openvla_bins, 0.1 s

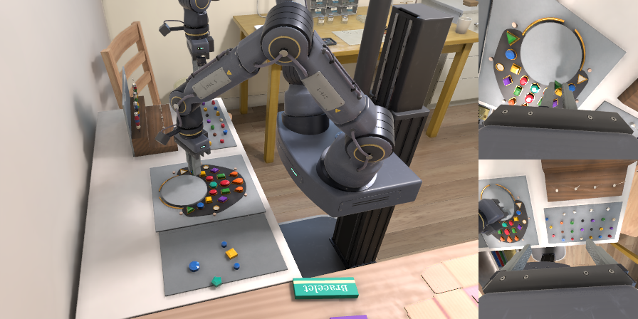R -118 -248 1086, 0 79 61, -26 -59 77, 110. L -128 26 1033, 1 80 61, -63 -47 62, 15. Camera 1497, 0 -79 -61

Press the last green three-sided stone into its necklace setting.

128 128 128 128 128 128 255 119 125 137 129 124 125 0
